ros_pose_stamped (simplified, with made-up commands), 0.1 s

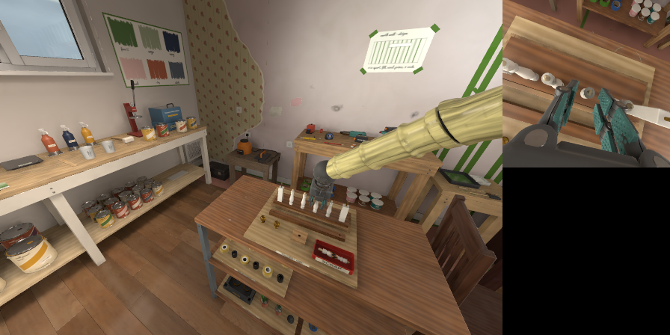R 819 -67 895, 41 -4 -91, -12 -99 -1, 37. Camera 136 29 1408, 83 28 -47, 32 -95 0
pose: {position: {x: 0.8186, y: -0.0675, z: 0.8950}, orientation: {x: 0.975, y: -0.058, z: 0.213, w: 0.007}}
gripper: {position: 0.0372}

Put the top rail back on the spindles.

pose: {position: {x: 0.8177, y: -0.0674, z: 0.8979}, orientation: {x: 0.975, y: -0.058, z: 0.213, w: 0.007}}
